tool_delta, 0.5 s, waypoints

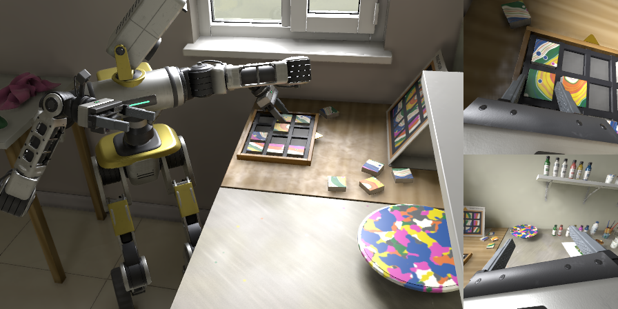R -245 545 962, 94 7 -34, -31 -31 -90, 110. L 144 915 1598, 60 79 -14, -23 0 -97, 60. Base. Camera 946, -3 56 83, 100 6 0

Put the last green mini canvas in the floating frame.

L517504483 B500500500
